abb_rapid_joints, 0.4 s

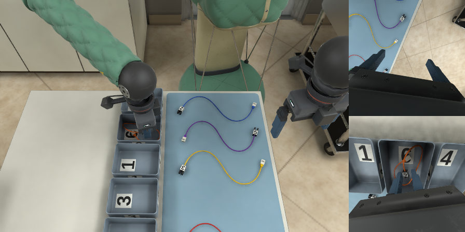R joints -38 107 33 118 99 -77 -58, 631 -493 22, 0 0 -100, -100 -8 0, 24. L joints 95 12 -79 85 -86 102 -106, 784 -145 162, 0 0 -100, 0 100 0, 110. Torso joints 468. Camera 1078 -489 726, -56 10 -82, 19 98 -1
T_ROB_R: MoveAbsJ [-38.3,107.5,32.7,117.6,98.6,-77.3,-57.7], vmax, fine, tool0;
T_ROB_R: g_MoveTo 24.0;
T_ROB_L: MoveAbsJ [95.2,11.9,-79.3,85.1,-86.3,101.9,-106.0], vmax, fine, tool0;
T_ROB_L: g_MoveTo 110.0;
Set_torso [467.8];

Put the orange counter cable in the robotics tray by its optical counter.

T_ROB_R: MoveAbsJ [-37.7,107.4,32.8,117.6,99.0,-77.9,-57.7], vmax, fine, tool0;
